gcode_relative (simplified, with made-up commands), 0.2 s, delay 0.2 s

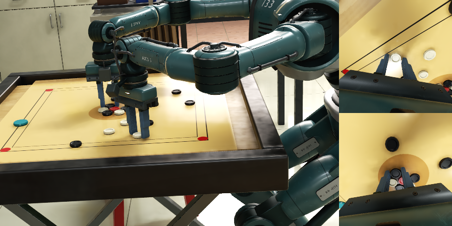R 567 -35 15, 0 1 -100, -100 1 0, 30. L 465 203 15, 0 0 -100, 70 -71 0, 35. Base. Camera 330 1510 527, 4 -94 -34, -100 -2 -7

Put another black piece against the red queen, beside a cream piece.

T1 G91 G1 X0.0 Y0.0 Z0.0 A0.0 B0.0 C0.0 S37.1
T2 G91 G1 X-0.1 Y0.0 Z0.0 A0.2 B-0.5 C0.0 S29.1
